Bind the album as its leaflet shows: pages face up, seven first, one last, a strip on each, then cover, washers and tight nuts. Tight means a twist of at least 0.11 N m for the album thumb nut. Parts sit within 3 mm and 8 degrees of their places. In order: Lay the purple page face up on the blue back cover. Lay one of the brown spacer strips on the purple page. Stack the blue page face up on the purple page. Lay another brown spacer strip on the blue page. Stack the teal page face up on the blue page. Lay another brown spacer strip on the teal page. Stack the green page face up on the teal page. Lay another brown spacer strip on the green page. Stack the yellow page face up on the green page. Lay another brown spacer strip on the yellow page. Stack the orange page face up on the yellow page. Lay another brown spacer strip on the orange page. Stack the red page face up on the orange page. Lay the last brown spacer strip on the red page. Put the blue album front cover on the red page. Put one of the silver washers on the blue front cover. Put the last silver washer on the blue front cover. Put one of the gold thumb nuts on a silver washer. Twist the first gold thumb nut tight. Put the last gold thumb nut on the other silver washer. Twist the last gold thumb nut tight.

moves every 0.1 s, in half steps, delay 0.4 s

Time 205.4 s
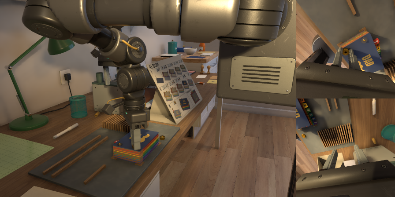C517 R461558499500600500410500544050e521466507 L487590422500600500469500595018e449489386

L500502500500530500500
L500502500500528500500
L500502500500518500500
hold
hold
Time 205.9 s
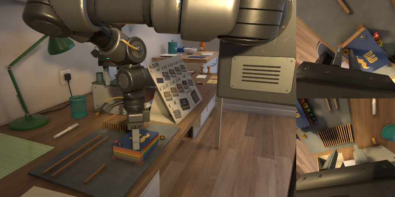C517 R461558499500600500410500544050e521466507 L487590422500600500489500599018e449488387

L502502501500504500514
L502502501500504500512
hold
hold
hold
hold
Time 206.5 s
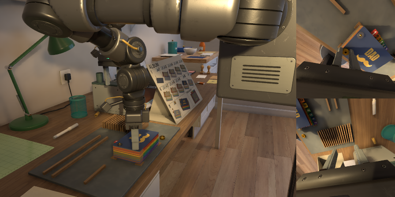C517 R461558499501600500410501544050e521466507 L487590422500600500498500600018e449488387

L501494498
L503476502500494500500
L506460509500484500503
L511470520500464500500
L518488530500446500500
L524500539500428500500
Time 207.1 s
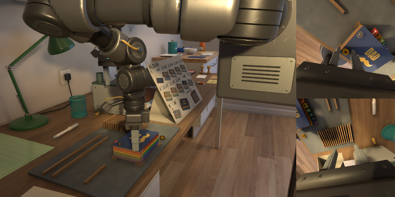C517 R461558499501600500410501544050e521466507 L487589422500600500500500600030e449487387

L528502544500416500500e520502551
L530502548500410500500
L530500551500406500500
L533500550500404500500
L531502549500404500500
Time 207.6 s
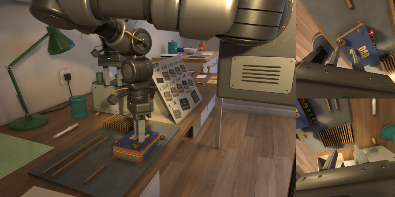C517 R461558499501600500410501544050e521466507 L491584428500600500462500592033e452484393

L530502551502404501500
L531502549502404501500
L533500550500404500500e528508544
L531500549500406500500
L530500548502410501500e535496544
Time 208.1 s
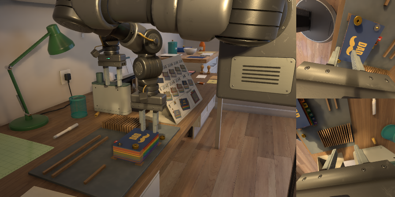C517 R461558499501600500410501544050e521466507 L499584441500600500405500531033e458487406

L528504544500418500500e531492539
L521510537500432500500e527506531
L516522526502448501500e517522522
L510540514502470501500
L504552505500488500500
